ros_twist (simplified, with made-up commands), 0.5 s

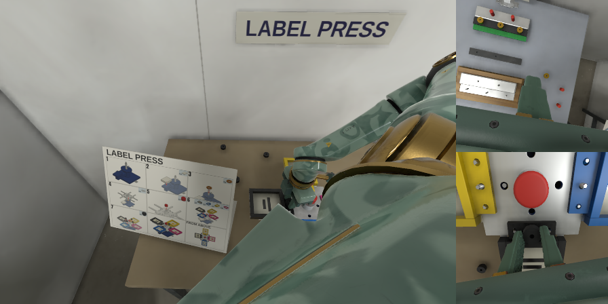R 175 -417 123, 0 0 -100, -85 53 0, 24. L 301 518 423, 30 30 -90, 71 -70 1, 0. Base. Head -43 49. Camera 79 -53 731, 48 -45 -76, -68 -73 0

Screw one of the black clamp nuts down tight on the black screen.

right_twist: {linear: {x: 0.000, y: -0.002, z: 0.001}, angular: {x: 0.00, y: 0.01, z: 2.02}}
right_gripper: {position: 0.035}
left_twist: {linear: {x: 0.000, y: 0.000, z: 0.000}, angular: {x: 0.00, y: 0.00, z: 0.00}}
left_gripper: {position: 0.000}
cmd_vel: {linear: {x: 0.000, y: 0.000}, angular: {z: 0.000}}
head: {pan: 0.00, tilt: 0.00}
